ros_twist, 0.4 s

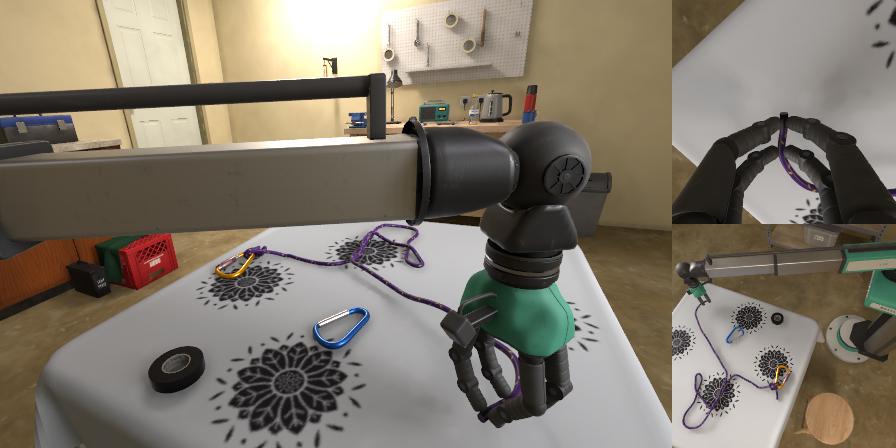R 990 478 770, 0 0 -100, -84 55 0, 4, tips 18 -10 148, 18 11 148, -18 7 147, -18 -14 147. Camera 959 167 1072, -41 84 -34, 90 42 -5

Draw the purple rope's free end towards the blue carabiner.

twist: {linear: {x: -0.072, y: 0.080, z: 0.000}, angular: {x: 0.01, y: 0.01, z: -0.69}}
gripper: {position: 0.000}
thumb: {thumb_x: 0.000, thumb_y: 0.000, thumb_z: 0.000}
index: {index_x: 0.000, index_y: 0.000, index_z: 0.000}
middle: {middle_x: 0.000, middle_y: 0.000, middle_z: 0.000}
ring: {ring_x: 0.000, ring_y: 0.000, ring_z: 0.000}
